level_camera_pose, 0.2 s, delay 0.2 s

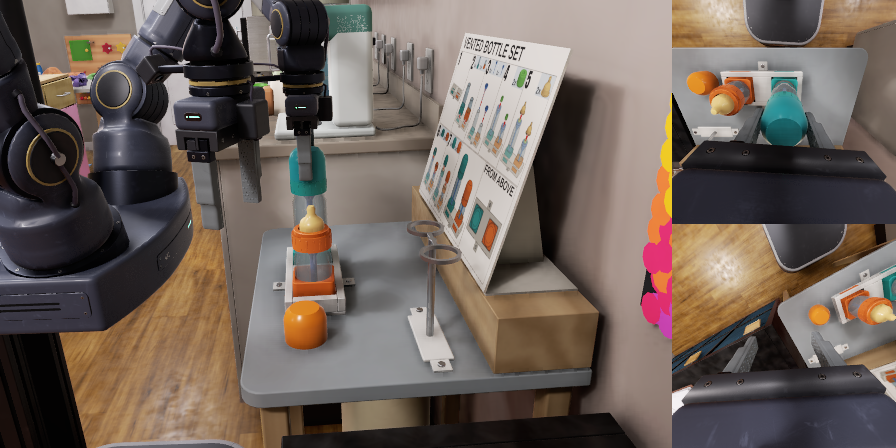R -120 199 590, 0 100 0, 33 0 94, 78. L -56 244 898, 0 100 0, 2 0 100, 58. Base. Camera 432, -1 36 93, 100 3 0
R470550397500600500533500594078 L486561475500600500502500600058 B500500500

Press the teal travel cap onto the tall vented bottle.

L486563475500600499502501600049
